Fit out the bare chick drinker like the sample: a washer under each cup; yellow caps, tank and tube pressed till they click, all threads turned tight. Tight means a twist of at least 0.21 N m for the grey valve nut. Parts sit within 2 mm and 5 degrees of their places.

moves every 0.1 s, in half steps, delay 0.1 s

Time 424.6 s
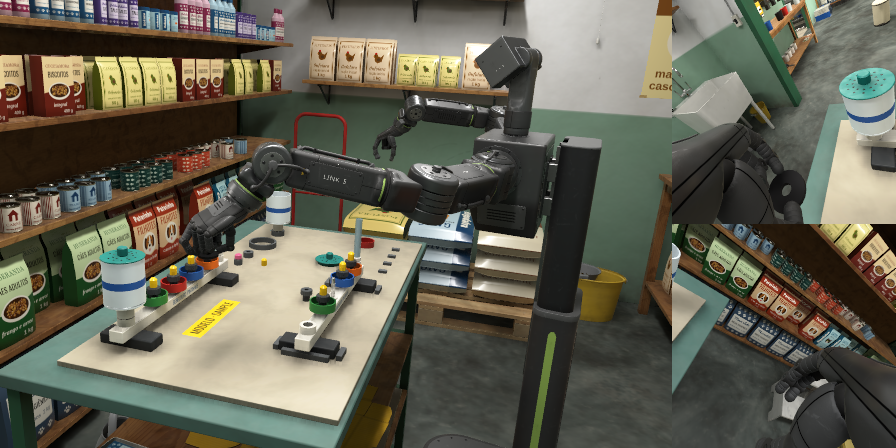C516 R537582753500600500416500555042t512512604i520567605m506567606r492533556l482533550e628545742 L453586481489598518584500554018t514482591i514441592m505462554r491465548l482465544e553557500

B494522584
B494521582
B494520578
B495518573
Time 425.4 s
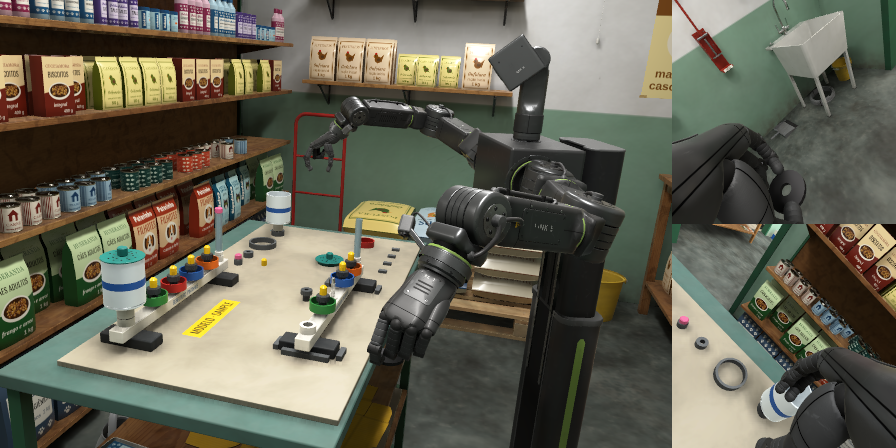C516 R487582686500600500401500514042t512512604i520567605m506567606r492533556l482533550e575545716 L525586404482598512554500584018t514482591i514441592m505462554r491465548l482465544e605557465

B498512544
B498510537
B498507529
B499505521
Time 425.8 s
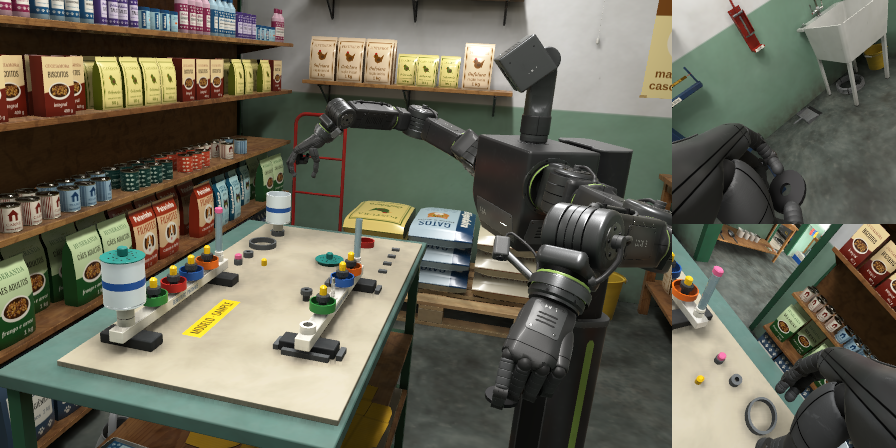C516 R478582662500600500400500501042t512512604i520567605m506567606r492533556l482533550e564545705 L552586387481598509542500591018t514482591i514441592m505462554r491465548l482465544e621557459

B499503512
hold
hold
hold
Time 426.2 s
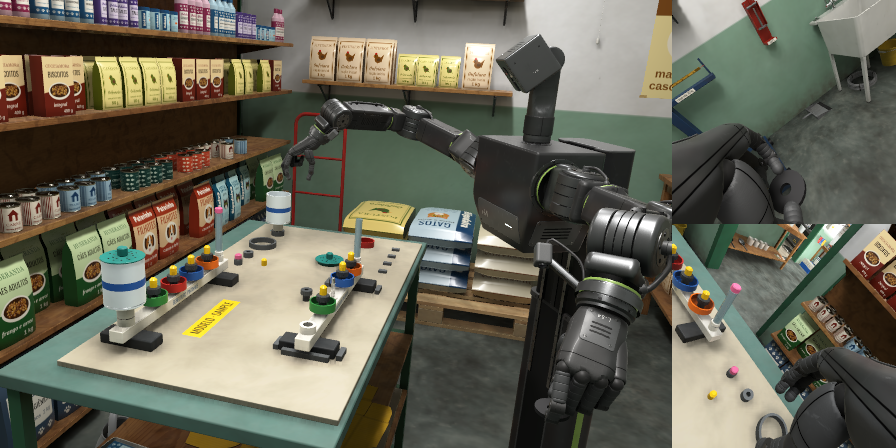C516 R477582658500600500400500499042t512512604i520567605m506567606r492533556l482533550e562545703 L557586385481598509540500592018t514482591i514441592m505462554r491465548l482465544e624557458

hold
hold
L501496503
L500488511500506500500
L496480522500514500500
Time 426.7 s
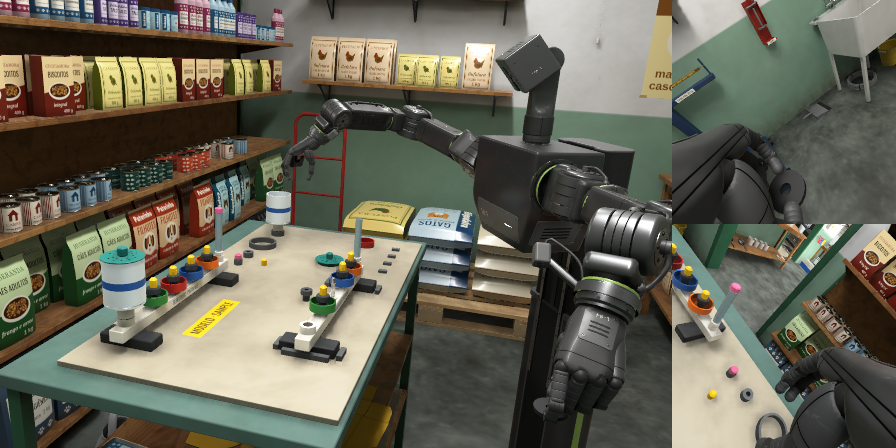C516 R477582659500600500400500499042t512512604i520567605m506567606r492533556l482533550e562545703 L557585385481598509540500591018t514482591i514441592m505462554r491465548l482465544e624557458

L489482545500524500500
L482490570500534500500
L474502591500542500500
L470510606500546500500
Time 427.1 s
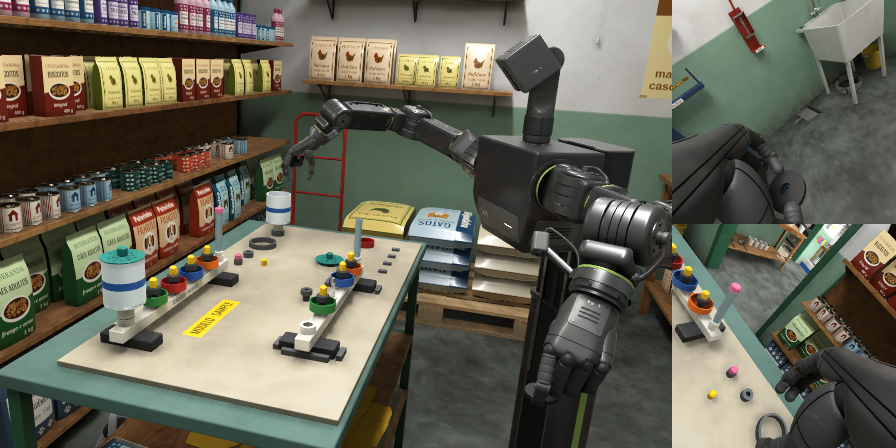C516 R476582659500600500400500499042t512512604i520567605m506567606r492533556l482533550e562545703 L554583393482598511552500585018t514482591i514441592m505462554r491465548l482465544e629558458

L466514616500548500500
L464516621502550501500
L464518626502550501500
L463520629502550501500
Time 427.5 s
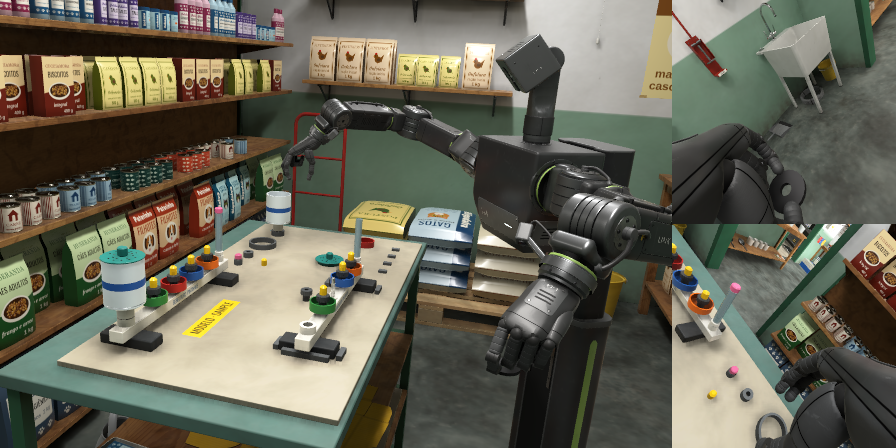C516 R477582659500600500400500499042t512512604i520567605m506567606r492533556l482533550e562545703 L549586411486598514573500569018t514482591i514441592m505462554r491465548l482465544e635559459

L461520633502550501500
L461520635502548501500
L460520637502546501500
L458520636502544501500
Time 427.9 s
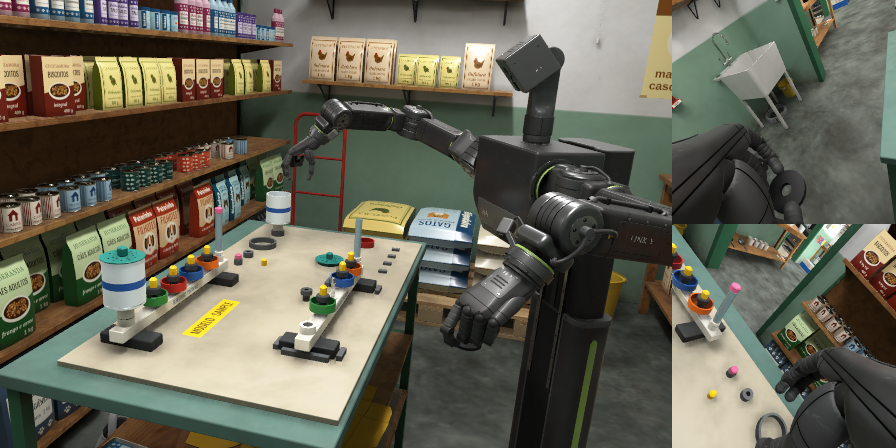C516 R477582659500600500400500499042t512512604i520567605m506567606r492533556l482533550e562545703 L543589431490598518588500547018t514482591i514441592m505462554r491465548l482465544e637559459

L458520636503544499500
L460522637503542499500
L460520637502540501500
L460522637502538501500
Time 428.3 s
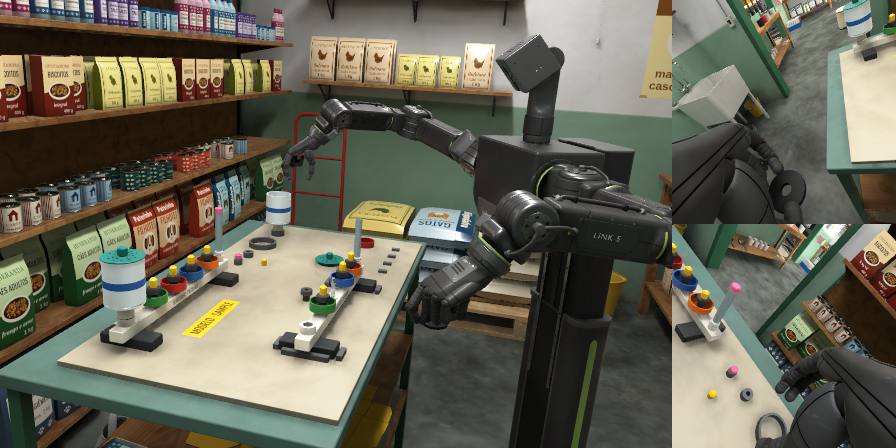C516 R476582659500600500400500499042t512512604i520567605m506567606r492533556l482533550e562545703 L536593453495598520597500525018t514482591i514441592m505462554r491465548l482465544e634559459

L460520637500536500500
L461520635500534500500
Re500500500 L461520635500532500500e437498497
L461520635502530501500
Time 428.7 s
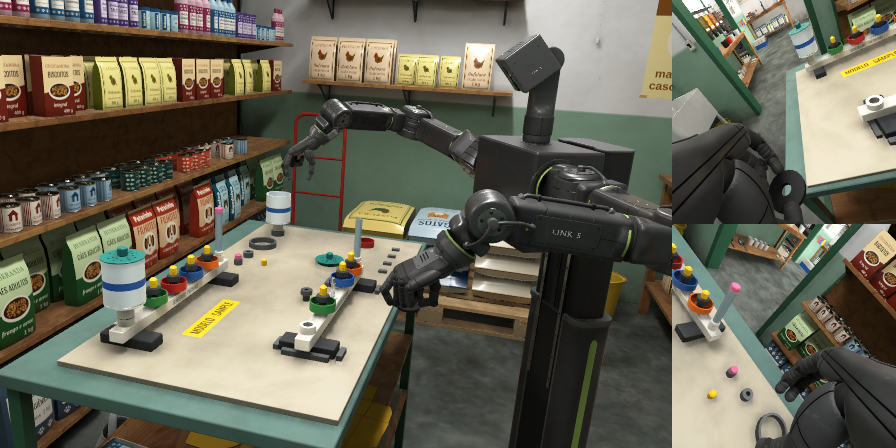C516 R476582659500600500400500499042t512512604i520567605m506567606r492533556l482533550e562545703 L529596475499598520600500505018t514482591i514441592m505462554r491465548l482465544e626560458

L461518635502528501500
L461520635502526501500
L461520633502524501500t501498499
L461520635502524501500e405502513
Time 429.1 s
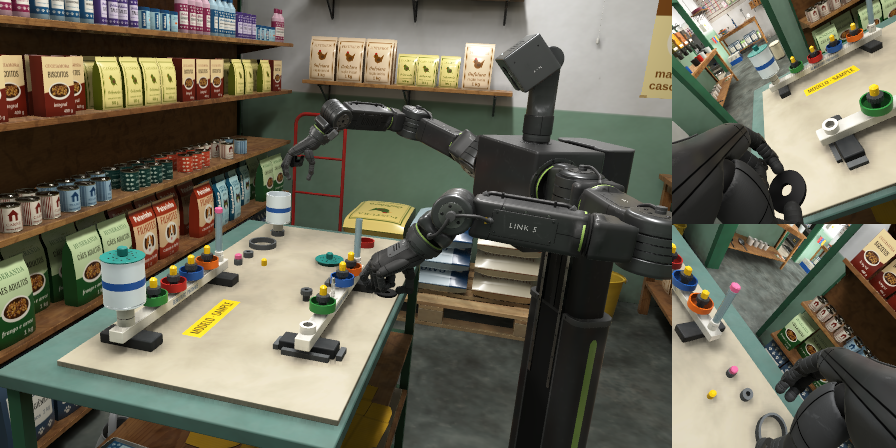C516 R476582659500600500400500499042t512512604i520567605m506567606r492533556l482533550e562545703 L523600496502598520599500490018t514482591i514441592m505462554r491465548l482465544e613560458

L461520633500520500500e398502519
L461520633500518500500e396500526
L461520633499516502500e393502534
L461518633501516503500
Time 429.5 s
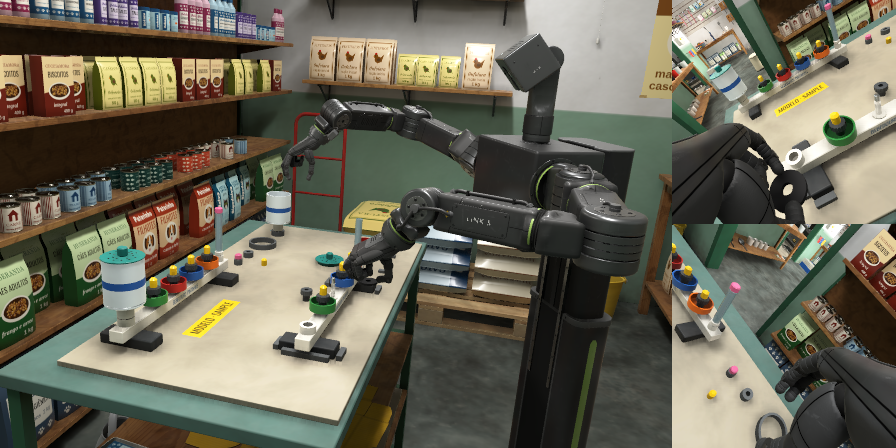C516 R476582659500600500400500499042t512512604i520567605m506567606r492533556l482533550e562546703 L516603518505598520598499479018t515482591i514441592m505462554r491465548l482465544e597560462

L463520634501514503500
L463520634502512501500
L463520634502510501500
L462522631502508501500e396510576
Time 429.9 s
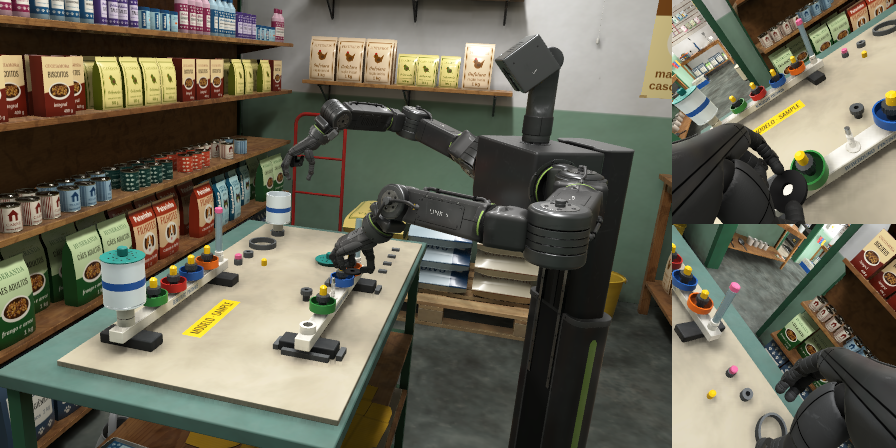C516 R476582659500600500400500499042t512512604i520567605m506567606r492533556l482533550e562546703 L510606539506598520596499471018t515482591i514441592m505462554r491465548l482465544e580562471

L466530622
L470540606
L479548576499502502500
L489550545
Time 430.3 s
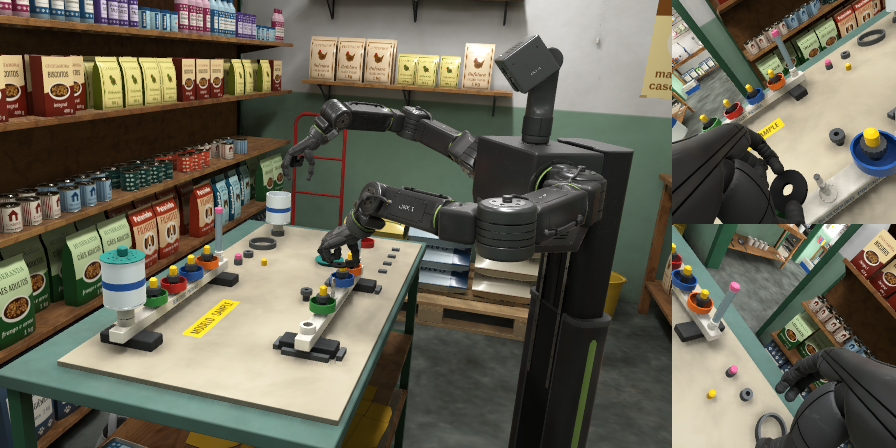C516 R476582659500600500400500499042t512512604i520567605m506567606r492533556l482533550e562546703 L504612559507598520595499468018t515482591i514441592m505462554r491465548l482465544e566564482

L497538520
hold
hold
hold
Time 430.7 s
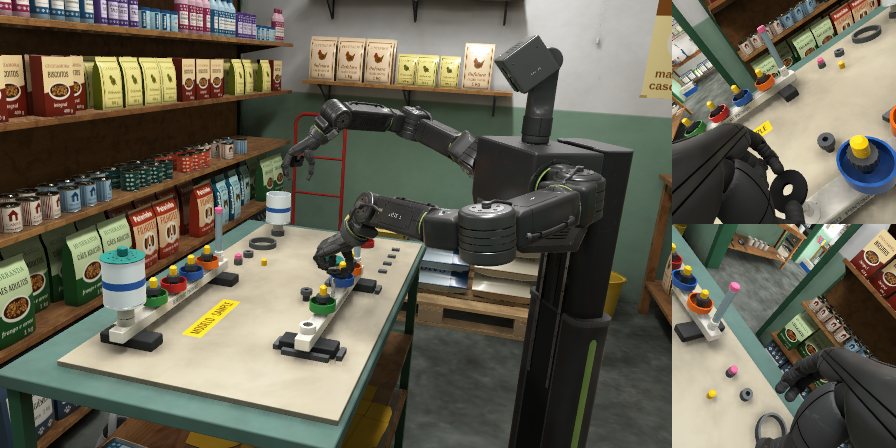C516 R476582659500600500400500499042t512512604i520567605m506567606r492533556l482533550e562546703 L502618563507598519595500467018t515482591i514441592m505462554r491465548l482465544e564567485

hold
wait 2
L502498494
L503498493
hold
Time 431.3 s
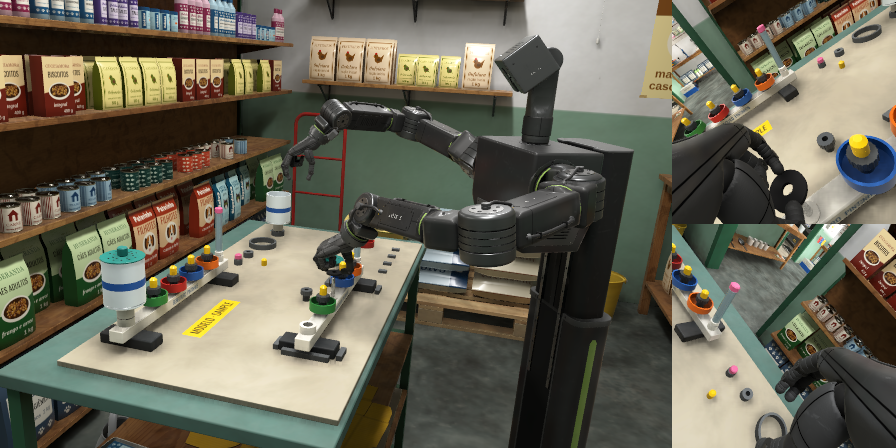C516 R476582659500600500400500499042t512512604i520567605m506567606r492533556l482533550e562546703 L502618563507598519595500467018t515482591i514441592m505462554r491465548l482465544e565567484

hold
hold
Lt499497499
hold
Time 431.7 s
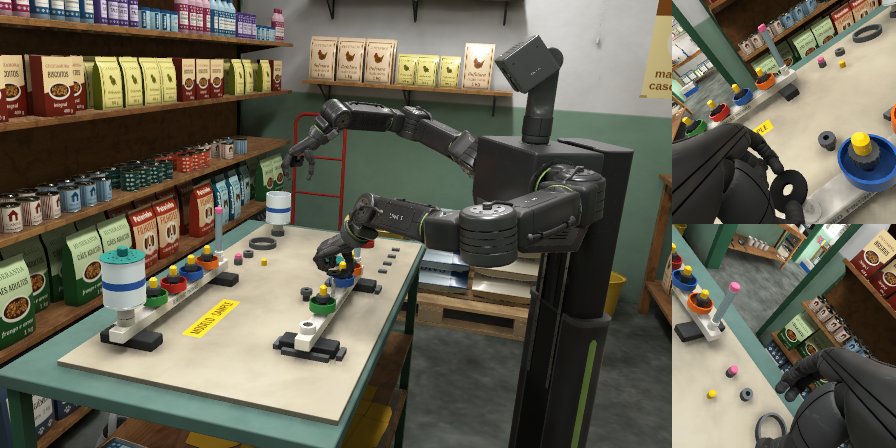C516 R476582659500600500400500499042t512512604i520567605m506567606r492533556l482533550e562546703 L502618562507598519595500468018t515482591i514441592m505462554r491465548l482465544e565567484

L503500499
L502502501
L500506500
L500512500
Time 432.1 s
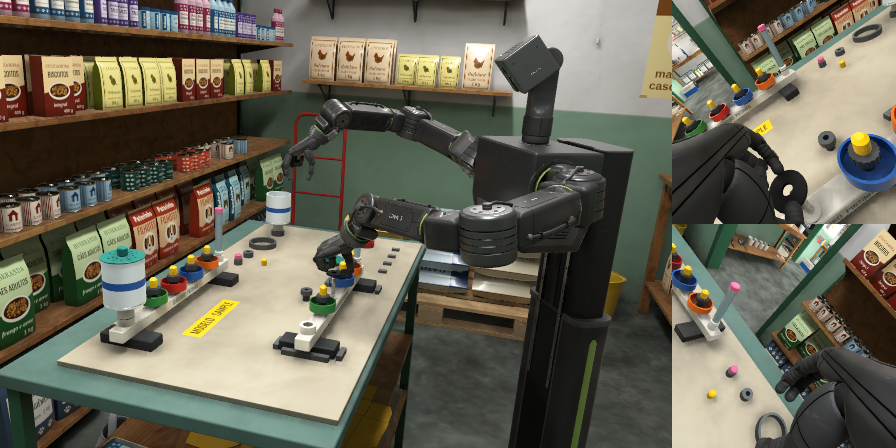C516 R476582659500600500400500499042t512512604i520567605m506567606r492533556l482533550e562546703 L502618563507598519595500467018t514482591i514441592m505462554r491465548l482465544e565568484

L501520498
L503534499
L503546499
L503556499
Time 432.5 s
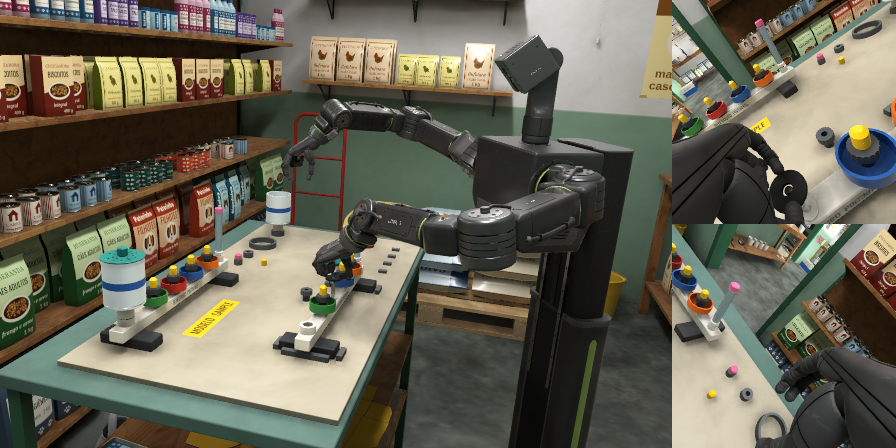C516 R476582659500600500400500499042t512512604i520567605m506567606r492533556l482533550e562546703 L502623563507598519595500467018t514482591i514441592m505462554r491465548l482465544e565570485

L503558499
L503548499
L503532497
Le499504504
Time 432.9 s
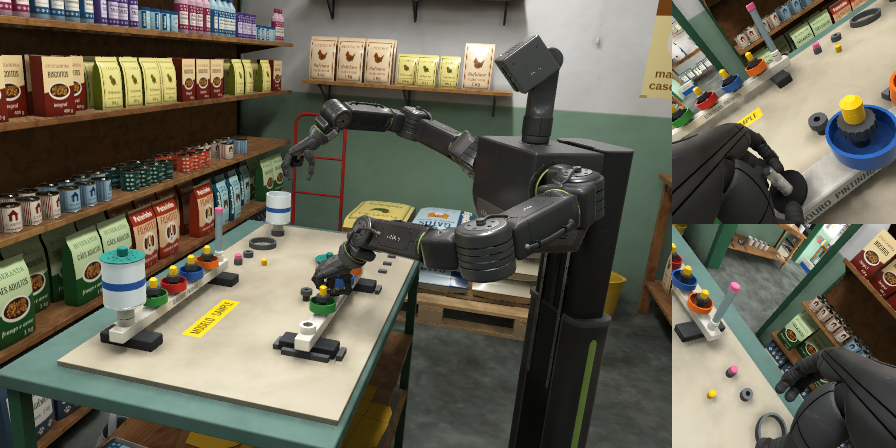C516 R476582659500600500400500499042t512512604i520567605m506567606r492533556l482533550e562546703 L502631563507598519595500467018t514482591i514441592m505462554r491465548l482465544e565575486

hold
hold
L503500499
hold
hold
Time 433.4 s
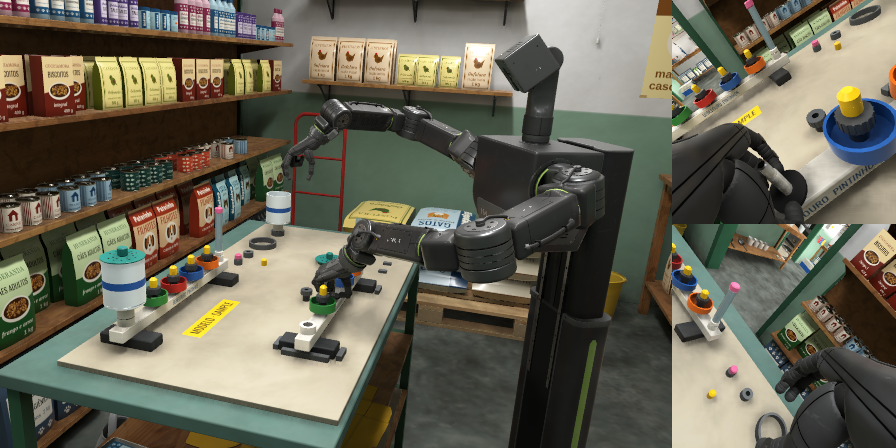C516 R476582659500600500400500499042t512512604i520567605m506567606r492533556l482533550e562546703 L502632563507598519595500467018t514482591i514441592m505462554r491465548l482465544e565575486

R514508508t500494500i500506500m500505500 Lt499499499i500503499
R528520517t500489500i500511500m500511500 Lt500499500i500500501
R547538533t500486500i500514500m500514500 Lt500501500i500499500
R564550546500498500500 L503498499500502500500t500502500i500498500
R576564557 L503492499t500503500i500497500
